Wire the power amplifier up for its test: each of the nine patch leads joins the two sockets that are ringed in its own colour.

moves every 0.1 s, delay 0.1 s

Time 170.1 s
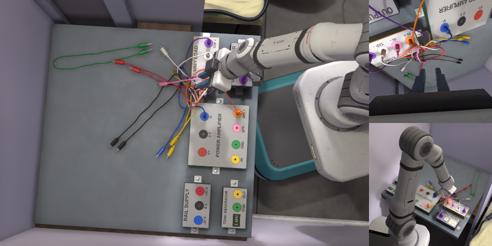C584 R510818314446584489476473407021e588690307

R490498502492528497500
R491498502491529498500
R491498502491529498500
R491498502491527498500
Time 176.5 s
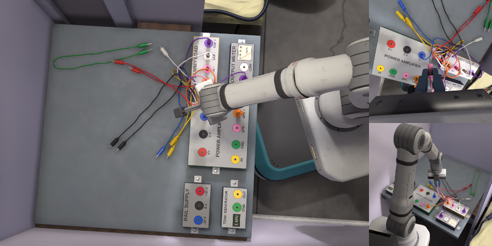C584 R518815296498599512456488589011e583691297

R538496475513476485500
R533500479514477485500
R530503482515478485500
R526507484516479485500
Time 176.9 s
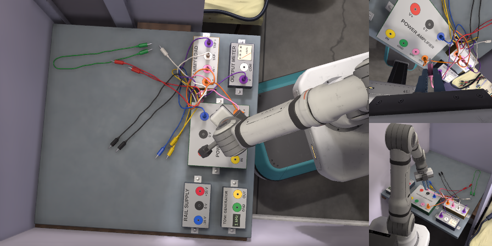C584 R533813287510594533426485565011e588690290

R522512486517480485500
R517518489518482484500
R514524492518484484500
R510530495515488485500
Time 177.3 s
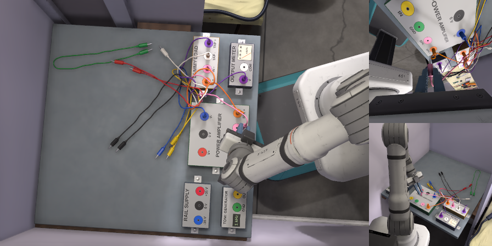C584 R542819281516578560408491537011e579695277

R506533498512493488500
R503529500508497492500
R500522500504499495500
R497516502501500497500
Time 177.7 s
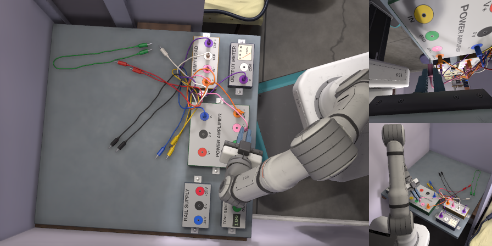C584 R544832281521564573404500527011e564708262

R494512504
R490504506
R490497506
R493496504
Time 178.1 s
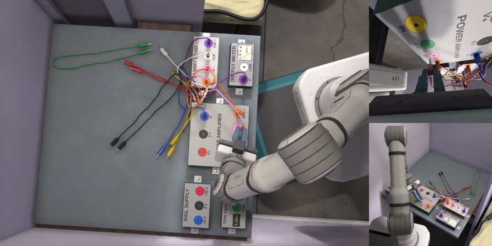C584 R541835282523564574404502528011e559713260

hold
hold
hold
R499503500503500500500
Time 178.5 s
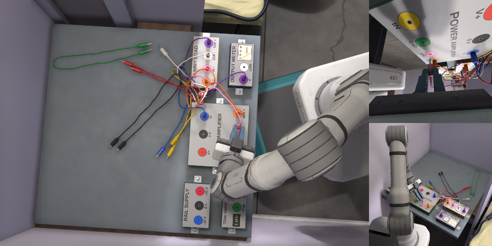C584 R540834283523564574404502528011e559712262

R499507500505500499500
R499508500
R500506500
R500504501
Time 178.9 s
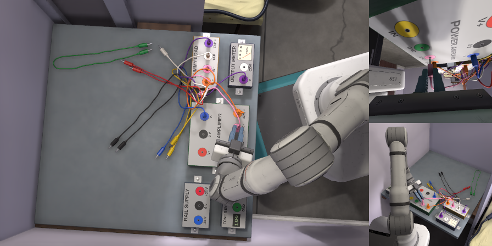C584 R539837283523560576404502528011e556716259

R500503500
R500502500
hold
hold
R500503500
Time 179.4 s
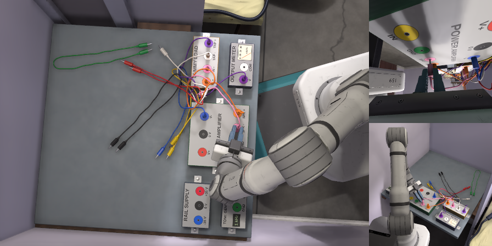C584 R539838283523560576404502528011e555717258

R500507500
R500509500
R501509500
R501510500
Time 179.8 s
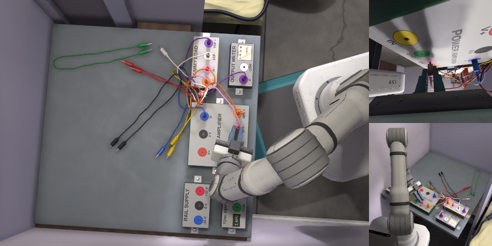C584 R539840283523560577404502528011e554718257

R501511500
R500509500
hold
R501502500
